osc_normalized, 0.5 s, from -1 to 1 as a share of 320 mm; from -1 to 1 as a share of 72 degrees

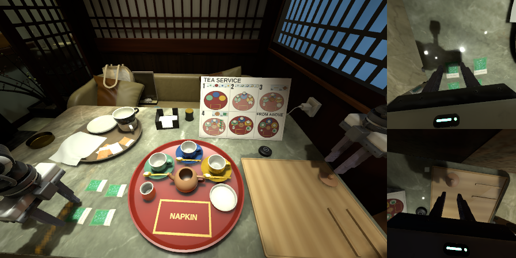R 423 -486 114, 0 1 -100, -100 7 0, 36. L 324 392 34, 1 0 -100, 100 -7 1, 55. Base. Camera 154 -2 515, 75 -1 -66, -2 -100 0

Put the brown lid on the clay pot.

[0.001, -0.100, -0.145, 0.000, 0.000, 0.000, 0.44, 0.000, 0.000, 0.000, 0.000, 0.000, 0.000, 0.14, 0.000, 0.000, 0.000]
